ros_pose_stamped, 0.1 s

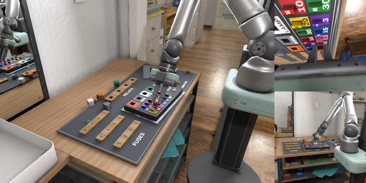R 269 -337 68, 55 -4 -83, 8 100 1, 17. Base. Camera 948 -71 521, -77 -41 -49, -47 88 0
pose: {position: {x: 0.2690, y: -0.3373, z: 0.0675}, orientation: {x: 0.040, y: 0.956, z: -0.008, w: 0.290}}
gripper: {position: 0.0169}
base: {forward: 0.0000, left: 0.0000, turn_left: 0.000}

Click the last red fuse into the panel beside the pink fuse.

pose: {position: {x: 0.2691, y: -0.3373, z: 0.0645}, orientation: {x: 0.040, y: 0.956, z: -0.008, w: 0.289}}
gripper: {position: 0.0000}
base: {forward: -0.0001, left: 0.0000, turn_left: 0.000}
